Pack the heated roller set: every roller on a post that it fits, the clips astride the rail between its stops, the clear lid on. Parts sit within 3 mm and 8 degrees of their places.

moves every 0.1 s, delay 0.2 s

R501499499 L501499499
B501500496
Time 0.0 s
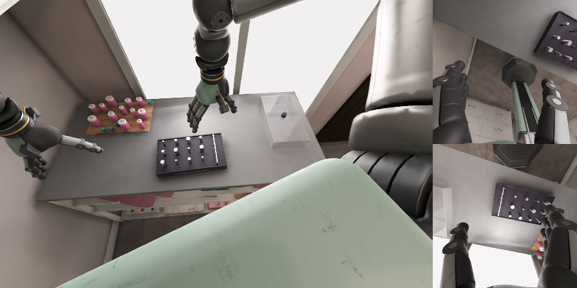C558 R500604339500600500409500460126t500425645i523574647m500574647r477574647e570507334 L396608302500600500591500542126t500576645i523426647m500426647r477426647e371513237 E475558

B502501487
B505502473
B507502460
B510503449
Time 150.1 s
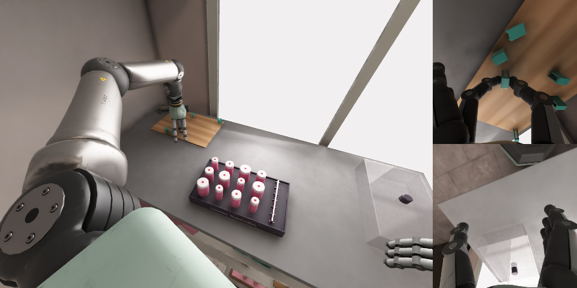C544 R615609261500600499424500565126t500425645i523574647m500574647r477574647e629516192 L455636421499600505487495599008t500514644i523403633m500488646r477405635e433543350 E540544

Li500506504r500507504
L500495498
L500486498i500504502r500506503
L507479493500499500500i500504502r500506503
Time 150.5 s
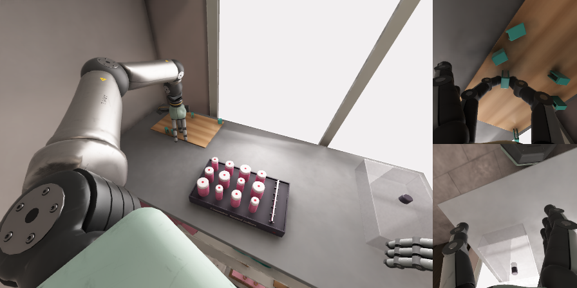C544 R615609261500600499424500565126t500425645i523574647m500574647r477574647e629516192 L455636421499600505487495599008t500514644i523411640m500488646r477414641e433542350 E540544

L520476482500495501500i500504502
L531478473501492501500i500505503r500504502
L537483468501491502500
L540488465500490502500
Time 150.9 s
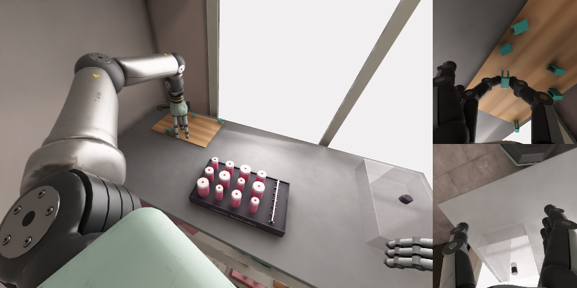C544 R615609261500600499424500565126t500425645i523574647m500574647r477574647e629516192 L461628416498600505482494598008t500514644i523415642m500488646r477420644e430539348 E540544

L541490465499489502500
L542490465499489502500e517488503
L541490465500488502500e521484503
L540490464500487502500e526481503
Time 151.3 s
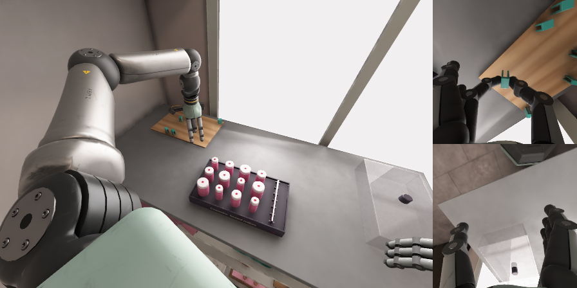C544 R615609261500600499424500565126t500425645i523574647m500574647r477574647e629516192 L479623402494600506468493594008t500514644i523418644m500488646r477421645e433535349 E540544

L540491464499487502500e531482503
L541490465499488502500e535481502
L540491466499488502500e536483501
L541490466499487502500e539480498
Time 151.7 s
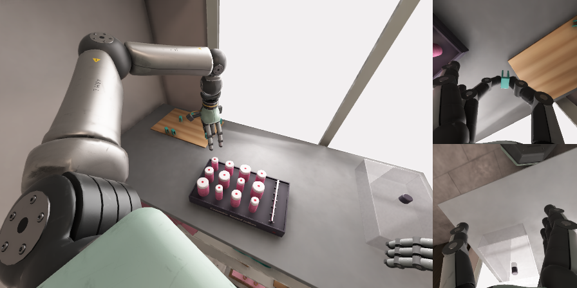C543 R615609261500600499424500565126t500425645i523574647m500574647r477574647e628516192 L494619389490599505453491588008t500514644i523419644m500488646r477421645e441529349 E540544

L540491465499487502500e541483497
L540490465499487502500e542483494
L540490465498487502500e542486493
L540490465498487502500e544485489
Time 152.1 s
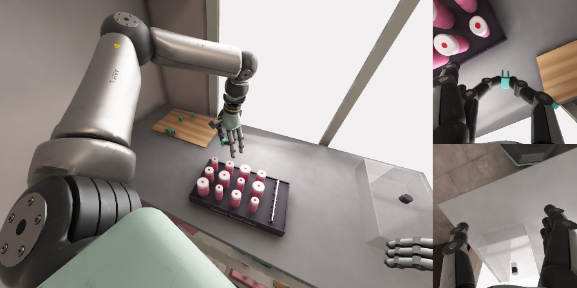C543 R615609261500600499424500565126t500425645i523574647m500574647r477574647e628516192 L514615373485599501436489576008t500514644i523419644m500488646r477421645e461519348 E540544

L540491466499487502500e542489489
L539491466499488502500e541492487
L539491466498488501500e540492485
L540492466498488501500e540496485
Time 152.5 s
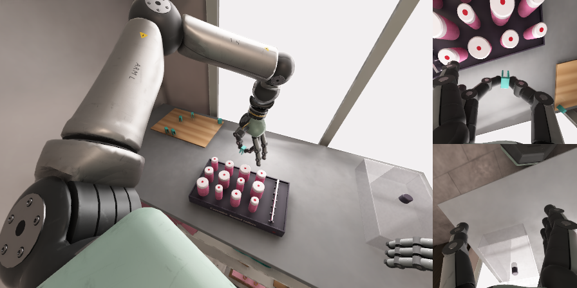C543 R614609261500600499424500565126t500425645i523574647m500574647r477574647e628516192 L529612360482598497424488564008t500514644i523419644m500488646r477421645e475514344 E540544

L540495466498489501500e540499484
L538504467498490502500e540503483
L534516470499490501500e537512487
L525524477499491501500
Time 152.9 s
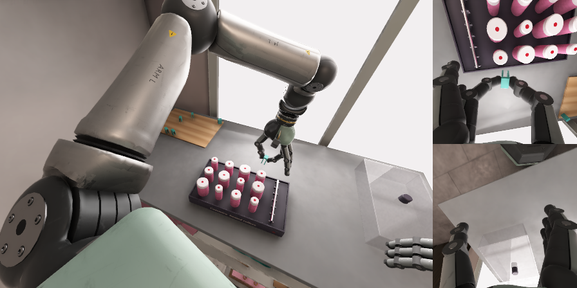C543 R614609261500600500424500565126t500425645i523574647m500574647r477574647e628516192 L547609345481598492414487550008t500514644i523419644m500488646r477421645e491512338 E540544

L513526488499494500500
L504519496
L499509499500499499500
L498501500
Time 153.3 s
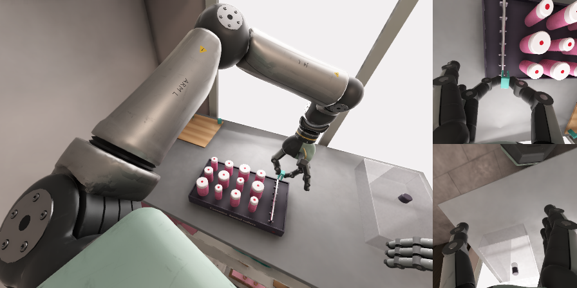C543 R614609261500600500424500565126t500425645i523574647m500574647r477574647e628516192 L558619336480597488409486539008t500514644i523419644m500488646r477421645e503520335 E540544

hold
hold
hold
hold
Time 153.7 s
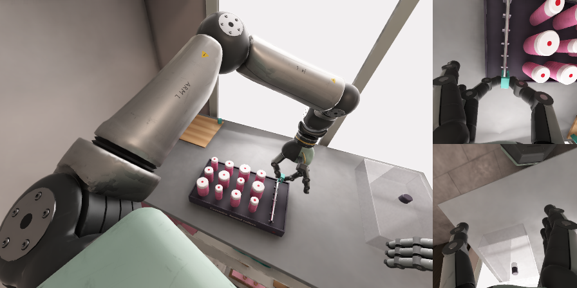C543 R614609261500600500424500565126t500425645i523574647m500574647r477574647e628516192 L559620336481597488409487538008t500514644i523419644m500488646r477421645e503520335 E540544

L497500501
hold
hold
hold
L499500500
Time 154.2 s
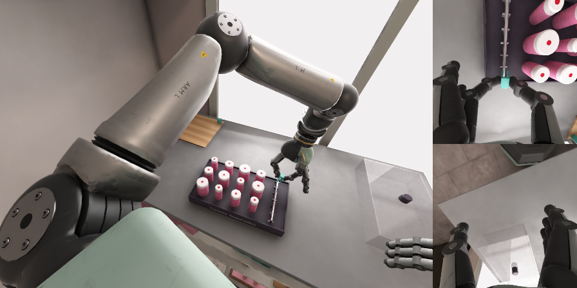C543 R614609261500600500424500565126t500425645i523574647m500574647r477574647e628516192 L558620336481597488409487538008t500514644i523419644m500488646r477421645e503520336 E540544

L499501500500501501500
L499502500
L499503499501501501500
L499506499
L499509499
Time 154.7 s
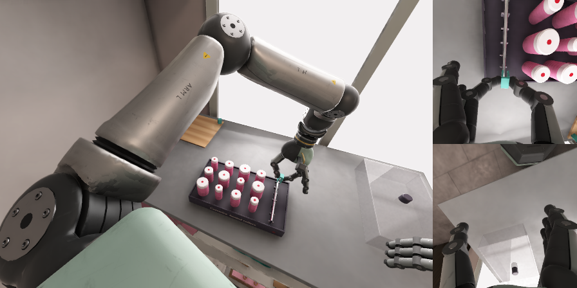C543 R614609261500600500424500565126t500425645i523574647m500574647r477574647e628516192 L558621336479597488409485539008t500514644i523419644m500488646r477421645e505521335 E540544

L498510500
L498509501
L499507502
L500504503
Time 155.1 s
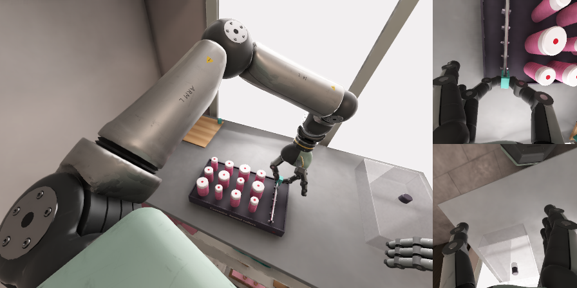C543 R614609261500600500424500565126t500425645i523574647m500574647r477574647e628516192 L558625336479597489409485539008t500514644i523419644m500488646r477421645e505523335 E540544

L499503502
L498504501501500499500
L497505498506500497500
L496506495512500495500t500490496m500517492r500501500
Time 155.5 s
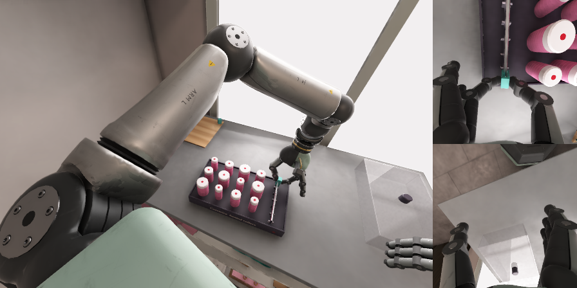C543 R614609261500600500424500565126t500425645i523574647m500574647r477574647e628516192 L558627337479597489409485539008t500514644i523419644m500488646r477421645e506524336 E540544

L496505496512500495500t500497499m500506498
L497503497509500496500t500501500m500499500r500499500
L498501498505500498500r500499500
L498500499502500499500m500499500
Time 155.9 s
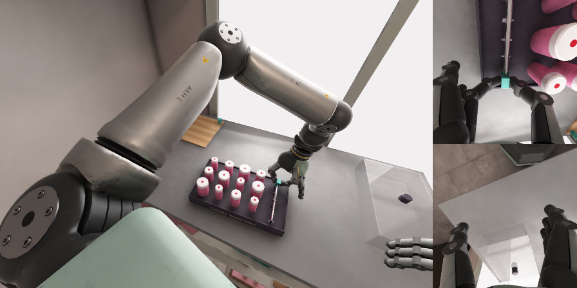C543 R614609261500600500424500565126t500425645i523574647m500574647r477574647e628516192 L558630336485599503408485537009t500515645i523419644m500488646r477423645e503523337 E540544

Lt500501500m500499500
Lt500503500m500497500
Lt500504500m500496500
hold
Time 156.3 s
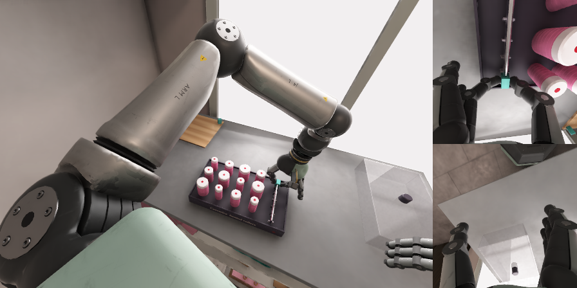C543 R614609261500600500424500565126t500425645i523574647m500574647r477574647e628516192 L557630336486599507408485537012t500516645i523419644m500486646r477421645e502523337 E540544

Li500490494m500497500r500489494
L499498500i500488492r500484490
L499492500t500501500i500488492r500483489
L498484501i500489492r500487491e498489496
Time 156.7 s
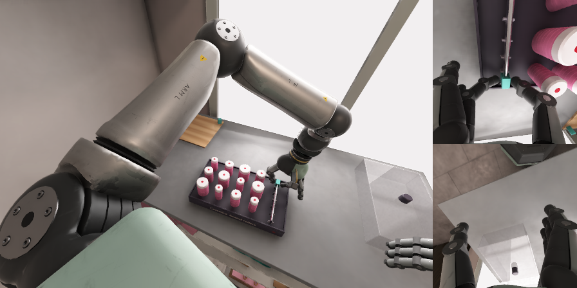C543 R614609261500600500424500565126t500425645i523574647m500574647r477574647e628516192 L557630336486599507408485537019t500519645i523417644m500483646r477420644e502523337 E540544

L492478512501503500500i500489492r500490493
L486476525502506499500t500502500m500498500r500493495
L480485537502509498500i500495496
L476497544503511498500i500498498
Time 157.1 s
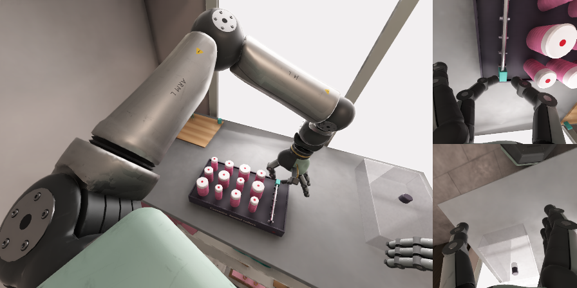C543 R614609261500600500424500565126t500425645i523574647m500574647r477574647e628516192 L556624338486599508409485538021t500520645i523403634m500482646r477401632e500518337 E540544

L475502547504511498500r500499499e473506515
L475503547504512498500e471509516
L475503547504513498500i500497498e468514517
L475503548504513497500e466514515
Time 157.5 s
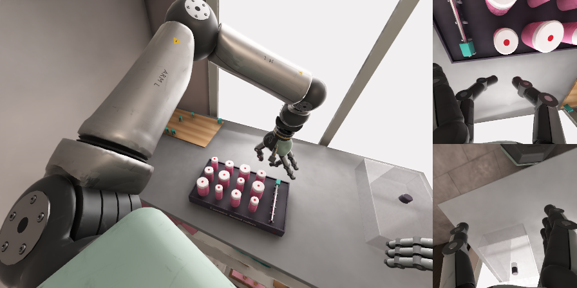C543 R614609261500600500424500565126t500425645i523574647m500574647r477574647e628516192 L546621358491599514416485553024t500522645i523400631m500480646r477398630e484517343 E540544

L475503548504514497500i500497497e465517514
L475502547504514497500i500499499e465520513
L475503547503514497500e466521511
L475503547503514496500e467520508
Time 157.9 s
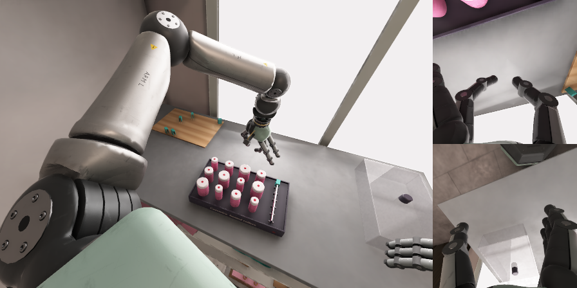C543 R614609261500600500424500565126t500425645i523574647m500574647r477574647e628516192 L536623379499598520428485568024t500522645i523397629m500480646r477398629e468524350 E540544

L475503547503514496500e472519506
L476502547503514496500e476517504
L475503547503513496500e480517503
L475503546503513496500
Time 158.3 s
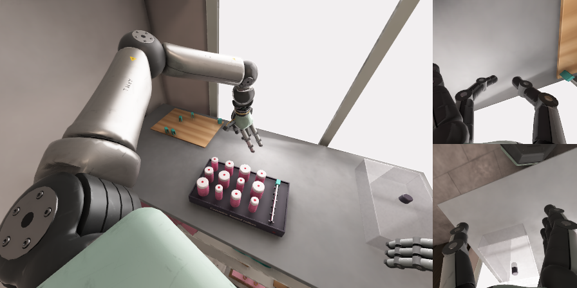C544 R614609261500600499424500565126t500425645i523574647m500574647r477574647e628516192 L527624397507597522441486580024t500522645i523397629m500480646r477398629e458530352 E540544

L476503547503513496500
L476502547502513496500e501516503
L475503546502512497500
L476504544502510497500
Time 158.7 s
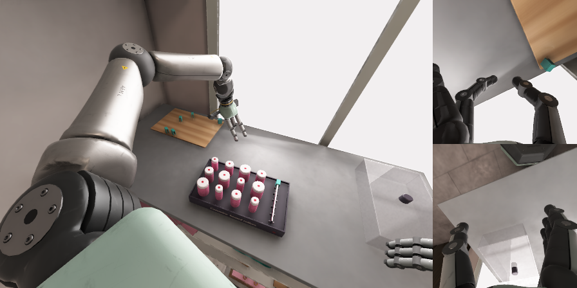C544 R615609261500600499424500565126t500425645i523574647m500574647r477574647e628516192 L516626418518596523457487589024t500522645i523397629m500480646r477398629e451536353 E540544

L482502536501508498500
L487500526501505499500
L493499513e519513502
L497499503
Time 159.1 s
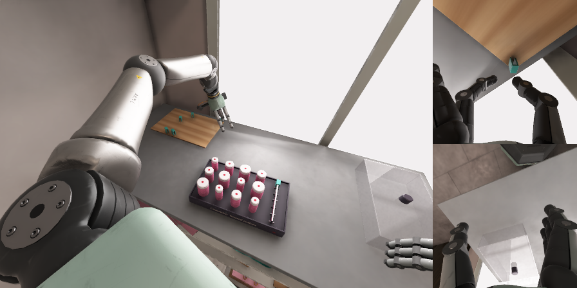C544 R615609261500600499424500565126t500425645i523574647m500574647r477574647e628516191 L506628438526595520472488595024t500522645i523397629m500480646r477398629e461544354 E540544

hold
hold
hold
hold
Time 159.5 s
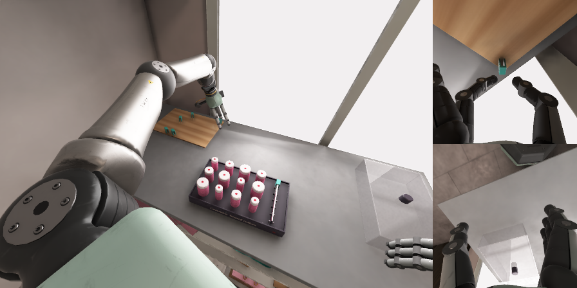C544 R614609261500600499424500565126t500425645i523574647m500574647r477574647e628516192 L505628441526594520473487595024t500522645i523397629m500480646r477398629e462546354 E540544

L500498497
L501498496
hold
hold
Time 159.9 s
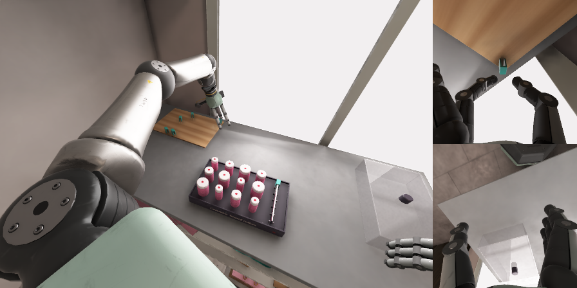C544 R614609261500600499424500565126t500425645i523574647m500574647r477574647e628516192 L505628440526594521473487595024t500522645i523397629m500480646r477398629e461545354 E540544

hold
L500505498
L499512498
L499516498
L499515498t500498500m500501500
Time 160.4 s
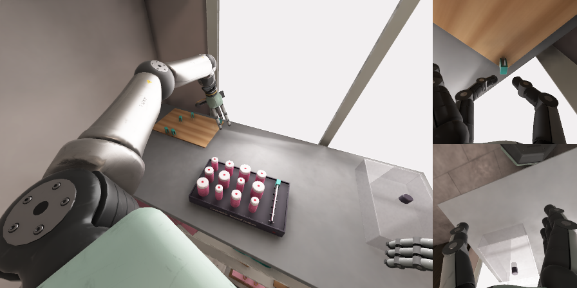C544 R614609261500600499424500565126t500425645i523574647m500574647r477574647e628516192 L505629440526594521473487595024t500522645i523397629m500480646r477398629e461546354 E540544

L500511498t500495500m500504500
L500505498
L500501498t500495500m500504500
Lt500495500m500504500
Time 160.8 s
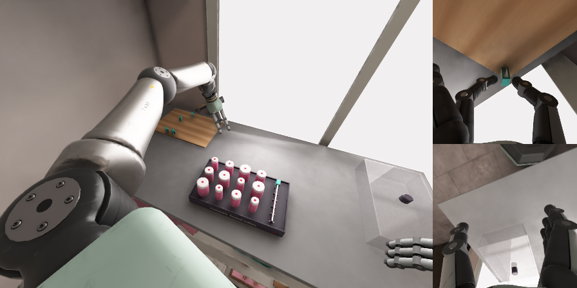C544 R615609261500600499424500565126t500425645i523574647m500574647r477574647e628516191 L505635440526594520473487595022t500521645i523397629m500481646r477398629e462550354 E540544

Lt500495500m500504500
Lt500495500m500504500
Lt500499500m500501500
Lt500495498i500502502m500508497r500502501
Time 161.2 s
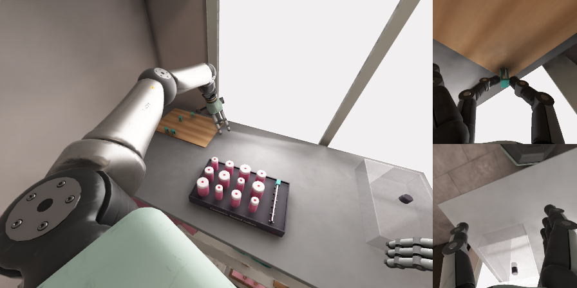C544 R614609261500600499424500565126t500425645i523574647m500574647r477574647e628516192 L505636440526594521473487595012t500515645i523397629m500485647r477398629e462550354 E540544

L500498498t500490495i500506505m500517492r500505504
L500491497t500486493m500522489r500506505
L502484493t500487494i500506505m500521490r500506505
L509482479500497500500t500487494i500506505m500521490r500506505
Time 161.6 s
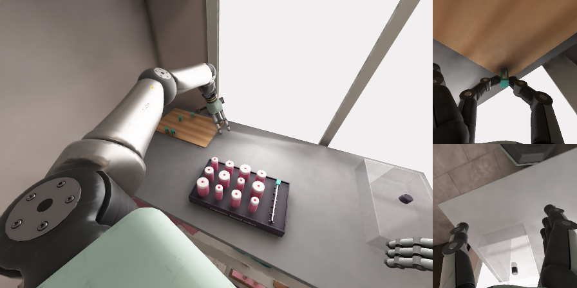C544 R615609261500600499424500565126t500425645i523574647m500574647r477574647e628516192 L505636440526594520473487595009t500513644i523400632m500487646r477400631e461549354 E540544

L516483463500494501500i500506505r500507505
L519485454499492502500i500507505r500507504
L521487452499491502500r500507504
L522490453499491502500r500507504
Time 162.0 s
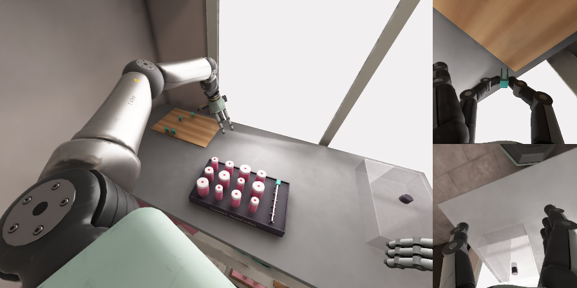C544 R614609261500600499424500565126t500425645i523574647m500574647r477574647e628516191 L510629429524595522467486593008t500512644i523407637m500487646r477408637e449543353 E540544

L522490452498490502500i500503502r500507504
L522489451498489502500i500504502r500507504
L522489452498489502500r500507504
L521490452498488502500
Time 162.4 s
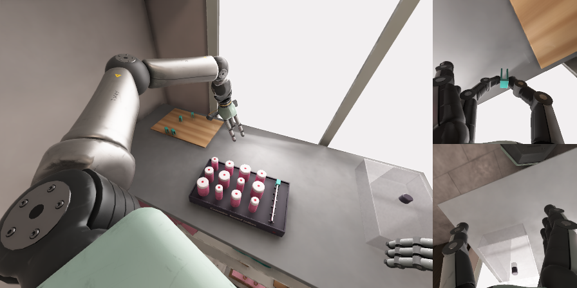C544 R615609261500600499424500565126t500425645i523574647m500574647r477574647e628516192 L518625412518595524456486589008t500512644i523411640m500487646r477415641e446541353 E540544

L521490452498488502500t500488495i500504502r500504502e521490501
L522490452498488502500e527481499
L522490452497488502500i500504502r500501500e531472496
L522490451497488502500e534467492
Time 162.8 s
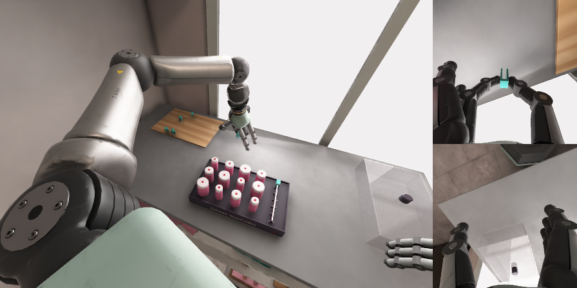C544 R615609261500600499424500565126t500425645i523574647m500574647r477574647e628516192 L529621389510596525440486578008t500512644i523416642m500487646r477422645e454536353 E540544

L521490452498488501500i500503501e536469490
L520490453498488502500e537472488
L521490452497488501500i500503501m500522490e538472485
L521490452497488501500e537478484
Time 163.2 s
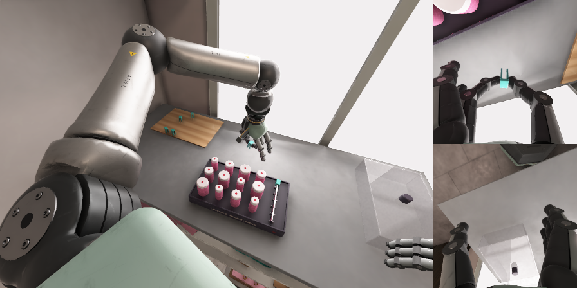C543 R614609261500600499424500565126t500425645i523574647m500574647r477574647e628516192 L537617371504597524428487568008t500513644i523419644m500487646r477422645e464525350 E540544

L520490453497489502500e536485485
L520491454497490501500e536484482
L520495454498490501500e535488482
L519504455498490501500e536500486
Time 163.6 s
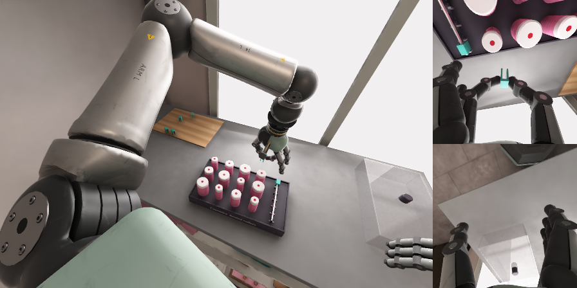C543 R614609261500600499424500565126t500425645i523574647m500574647r477574647e628516192 L546613351498598521418487555008t500513644i523422645m500487646r477422645e480515344 E540544

L517514459497491501500e534510490
L511520474498493500500
L504521489499496500500
L500513497
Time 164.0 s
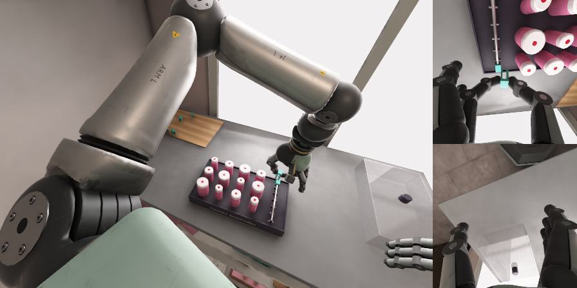C543 R614609261500600500424500565126t500425645i523574647m500574647r477574647e628516192 L555615332494598517411487543008t500513644i523422645m500487646r477422645e495513337 E540544

hold
hold
hold
hold
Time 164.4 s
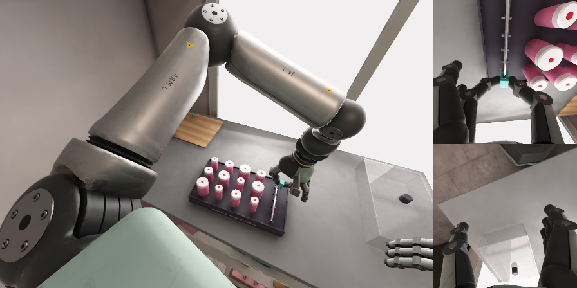C543 R614609261500600499424500565126t500425645i523574647m500574647r477574647e628516192 L556621329493598516409487540008t500513644i523422645m500487646r477422645e498517337 E540544

hold
L498500501
L498500502
hold
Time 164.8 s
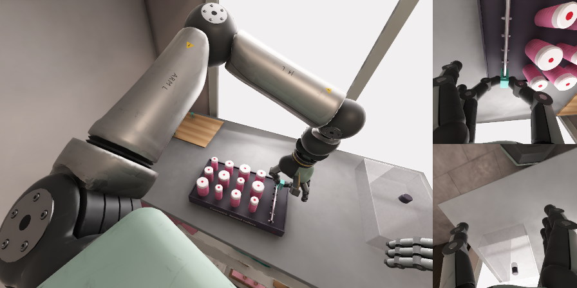C543 R614609261500600500424500565126t500425645i523574647m500574647r477574647e628516192 L556620329493598516409487540008t500513644i523422645m500487646r477422645e498517337 E540544

hold
hold
L498500500501500500500
L498502499501501501500
L498503499502502502500
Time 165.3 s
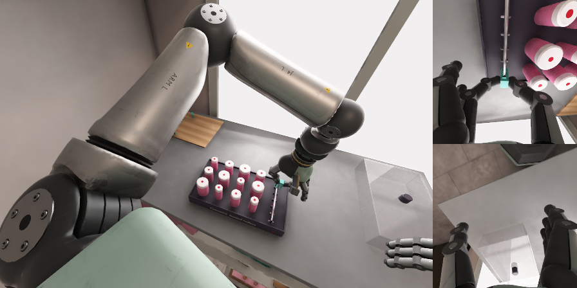C543 R614609261500600500424500565126t500425645i523574647m500574647r477574647e628516192 L556621330493598517409487540008t500513644i523422645m500487646r477422645e498517337 E540544

L498503499502502502500
L498504499
L498507500
L498508500
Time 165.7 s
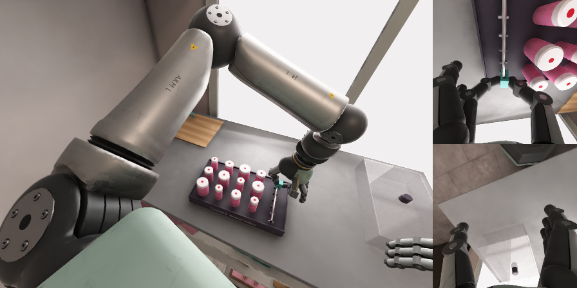C543 R614609261500600500424500565126t500425645i523574647m500574647r477574647e628516192 L555622329491598519411484542008t500513644i523422645m500487646r477422645e500518336 E540544

L499508500
L500506501
L500504503
L499503503500500500500
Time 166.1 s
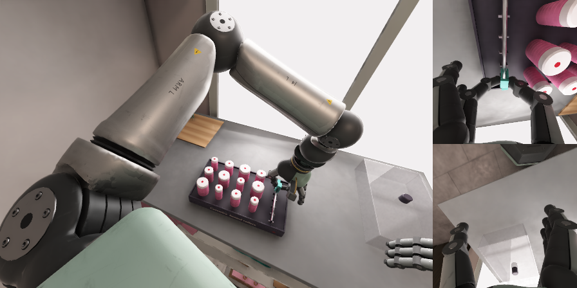C543 R614609261500600500424500565126t500425645i523574647m500574647r477574647e628516192 L555626329491598519411483542008t500513644i523422645m500487646r477422645e501520337 E540544

L498504501501500500500
L497505497507500497500
L496506494512500495500t500491497m500517493
L496505494512500495500t500497499m500506498
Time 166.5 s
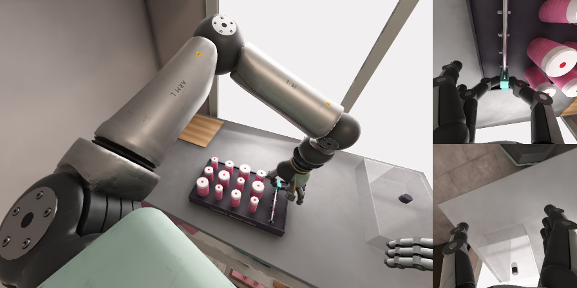C543 R614609261500600500424500565126t500425645i523574647m500574647r477574647e628516192 L555628330491597521410483541008t500513644i523422645m500487646r477422645e502521337 E540544

L497504496509500496500t500500499m500499500e510498492
L497502498505500498500t500500499
Lt500500499m500499500
Lt500501500
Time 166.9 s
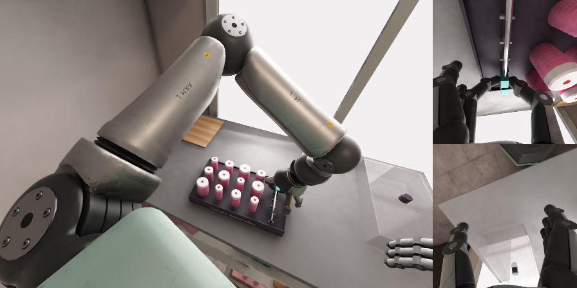C543 R614609261500600500424500565126t500425645i523574647m500574647r477574647e628516192 L554629329497593536409483538010t500514644i523422645m500486646r477422645e506520334 E540544

Lt500503500m500498500
Lt500504500m500496500
hold
Lt500503500i500491495m500498500r500491495
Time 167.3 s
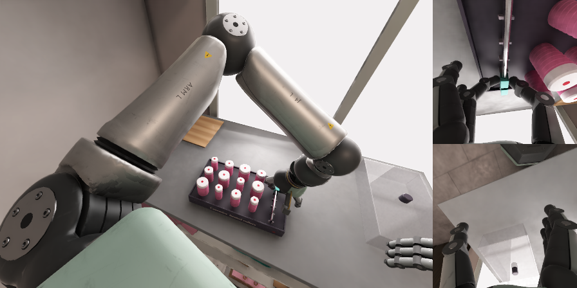C543 R614609261500600500424500565126t500425645i523574647m500574647r477574647e628516192 L554629329497593536409482538015t500516644i523422645m500484646r477422645e506520334 E540544

Li500486492r500486492
L499498500t500502501i500486492r500486492
L499491500i500487492r500487492
L498481501i500490493r500490493e495482495
